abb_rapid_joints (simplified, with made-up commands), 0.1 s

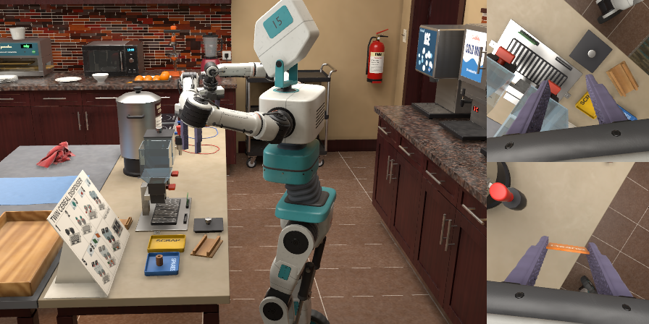R joints 114 51 -109 85 -87 90 -101, 546 -367 1064, 14 -15 -98, -74 -67 0, 63. L joints 115 49 -93 114 112 -98 -47, 384 203 1105, 0 1 -100, -92 39 0, 58. Torso joints 398. Base. Camera -427 1995 1713, 30 -90 -32, -95 -32 0
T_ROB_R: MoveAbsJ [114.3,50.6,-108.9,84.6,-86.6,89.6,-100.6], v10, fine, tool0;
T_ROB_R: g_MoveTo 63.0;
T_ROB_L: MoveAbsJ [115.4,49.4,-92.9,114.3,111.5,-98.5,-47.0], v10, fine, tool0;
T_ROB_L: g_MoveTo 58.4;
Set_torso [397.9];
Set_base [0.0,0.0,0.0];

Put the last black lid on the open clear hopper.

T_ROB_R: MoveAbsJ [114.4,50.5,-108.9,84.6,-86.6,89.7,-100.6], v10, fine, tool0;
T_ROB_R: g_MoveTo 56.9;
T_ROB_L: MoveAbsJ [112.4,56.3,-95.6,125.1,107.9,-94.1,-47.8], v500, fine, tool0;
Set_torso [396.7];
